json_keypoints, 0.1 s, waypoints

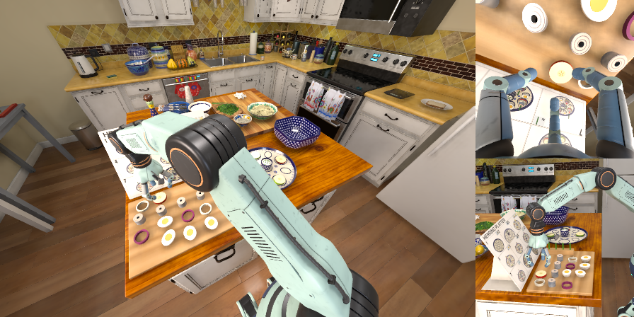R 531 280 80, 0 -1 -100, 11 99 -1, 65, tips 0 -40 147, 35 20 147, -35 20 147. Base. Camera 45 172 616, 64 -33 -70, -47 -89 0
{"arm": {"points": [531.7, 281.6, 200.0, 526.7, 238.2, 80.5, 536.0, 322.2, 79.6], "thumb": [0.0, -40.4, 146.6], "index": [34.6, 19.8, 146.7], "middle": [-35.4, 20.0, 146.6]}, "base": [0.0, 0.0, 0.000]}

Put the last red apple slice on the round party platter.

{"arm": {"points": [531.3, 291.7, 194.6, 525.6, 248.1, 75.2, 536.1, 332.5, 74.1], "thumb": [0.0, -40.8, 146.7], "index": [34.0, 20.0, 146.8], "middle": [-35.5, 20.0, 146.5]}, "base": [0.1, 0.2, 0.000]}
